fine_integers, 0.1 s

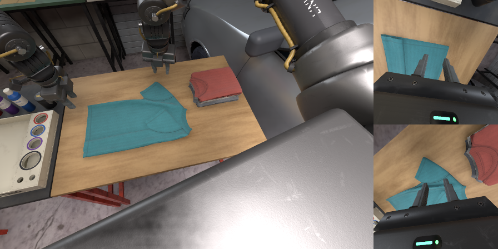R 629 -158 162, 22 -2 -98, -46 -89 -8, 38. L 643 194 140, 14 2 -99, 96 -25 13, 38. Base. Head -25 60. Camera 111 -29 634, 45 -21 -87, -42 -91 0
62876,-15802,16153,-30010,7438,-3349,3780,64330,19371,13964,24298,18756,1859,3753,0,0,0,-4378,10469

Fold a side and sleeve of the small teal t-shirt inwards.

64223,-14884,14968,-30444,5787,-3399,3780,65194,18990,13202,26028,16632,2130,3753,1,0,0,-4373,10464
